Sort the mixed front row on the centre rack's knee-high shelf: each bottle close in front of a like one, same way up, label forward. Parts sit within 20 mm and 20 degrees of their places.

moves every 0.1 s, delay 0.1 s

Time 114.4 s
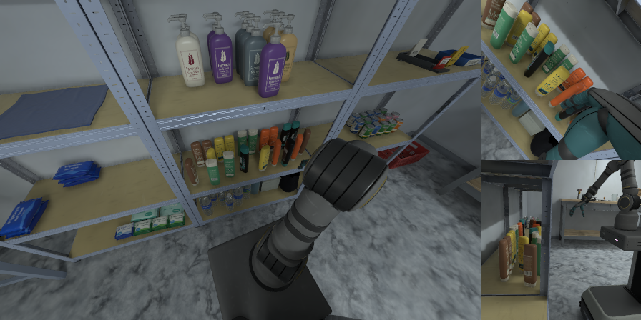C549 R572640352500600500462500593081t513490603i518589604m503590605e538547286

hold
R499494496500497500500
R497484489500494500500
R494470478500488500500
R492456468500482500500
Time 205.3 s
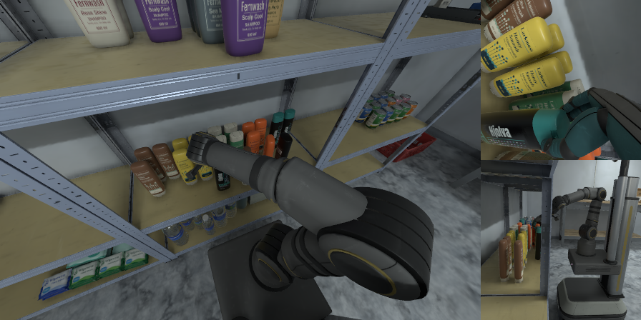C549 R480610343535592518460497592030t514518604i517561605m504560605e534551260

Rt501531488e508500508
Re511501512
Re512501514
Re512501515
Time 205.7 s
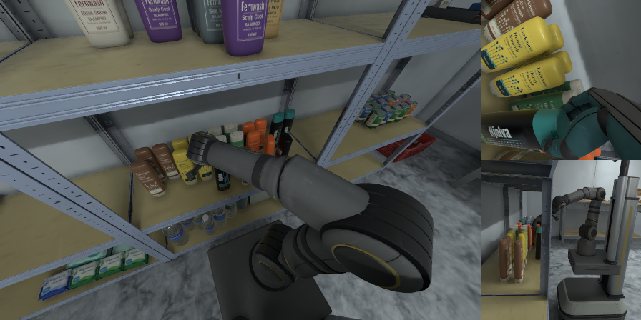C549 R480610343535592518460497592030t514518604i517561605m504560605e535551262

R501498500e513502515
R509495495500502500500e519504509
R521491489500504500500
R538486482500507500500
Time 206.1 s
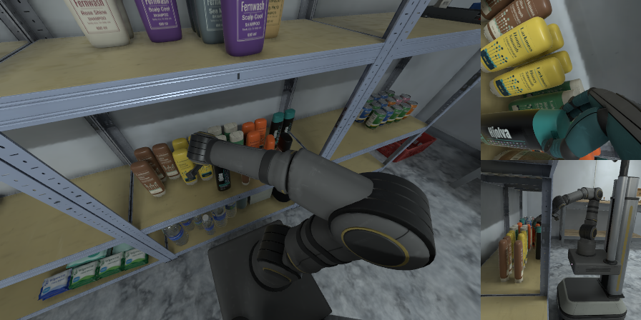C549 R481610343535592518461497592030t513518604i517561605m504560605e540552266

R553482478500509500500
R562481481499509500500
R565482488499509500500e549531478
R568486501499508500500e549535489
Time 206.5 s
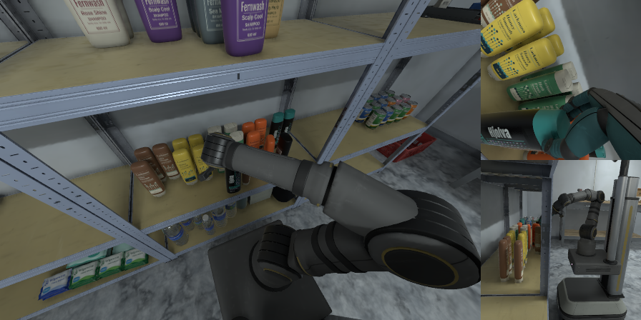C549 R494606337536592516468496595030t513518604i517561605m504560605e553557261

R572490513499507500500e547537496
R575495523499505500500e542537499
R577499530499504500500e534534496
R578502532500503499500e526531492
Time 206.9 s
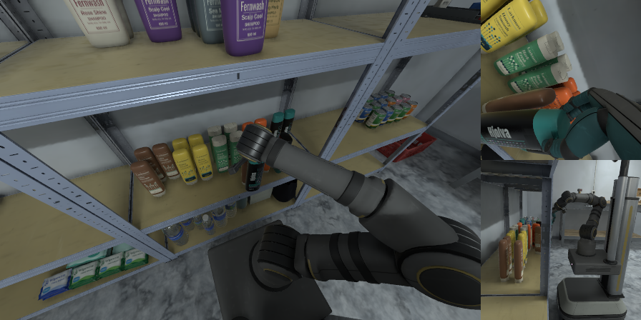C549 R516602338536593512475497597030t513518604i517561605m504560605e567568258

R580505531e523531492
R579507531e516525491
R578508533e513520495
R570508536500500499500e509513503
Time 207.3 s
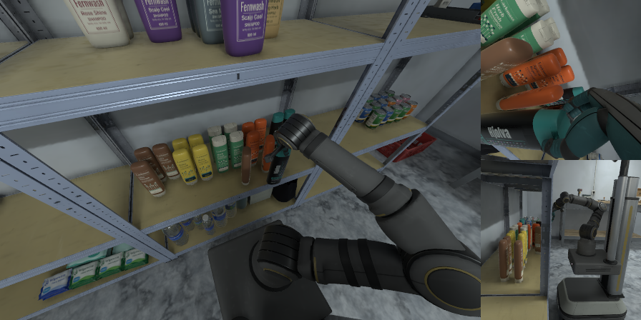C549 R539603348536593511477497597030t513518604i517561605m504560605e575578255

R560507541500499499500e508508514
R547506549500497499500e507503529
R537505558500496499500e506500542
R526504568500494499500e503499555
